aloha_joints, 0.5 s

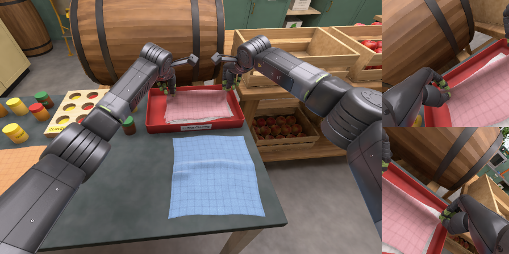R joints 89 22 -82 50 -112 56 -154, 727 -180 76, 0 3 -100, 100 10 0, 0, tips 14 44 122, 23 51 126, 5 46 125, -13 47 122, -28 49 109. L joints 75 0 -44 47 26 -71 36, 715 31 69, 0 -10 -99, -100 -3 0, 5, tips 15 -41 124, 20 -54 124, 4 -69 126, -12 -51 120, -28 -62 109. Torso joints 244. Base. Head -3 42. Camera 121 -5 512, 68 -4 -73, -5 -100 0
[1.305, -0.002, -0.772, 0.815, 0.462, -1.232, 0.628, 0.06, 0.015, -0.041, 0.124, 0.020, -0.054, 0.124, 0.004, -0.069, 0.126, -0.012, -0.051, 0.120, -0.028, -0.062, 0.109, 1.550, 0.389, -1.425, 0.871, -1.960, 0.983, -2.684, 0.00, 0.014, 0.044, 0.122, 0.023, 0.051, 0.126, 0.005, 0.046, 0.125, -0.013, 0.047, 0.122, -0.028, 0.049, 0.109, 0.244, 0.000, 0.000, 0.000, -0.052, 0.734]

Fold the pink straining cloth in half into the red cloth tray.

[1.310, -0.009, -0.771, 0.784, 0.463, -1.211, 0.618, 0.00, 0.017, -0.049, 0.121, 0.020, -0.046, 0.120, 0.004, -0.065, 0.125, -0.013, -0.052, 0.120, -0.028, -0.062, 0.109, 1.546, 0.374, -1.423, 0.836, -1.955, 0.972, -2.705, 0.00, 0.019, 0.068, 0.109, 0.018, 0.030, 0.116, 0.005, 0.039, 0.120, -0.013, 0.047, 0.122, -0.028, 0.050, 0.109, 0.244, 0.000, 0.000, 0.000, -0.052, 0.734]
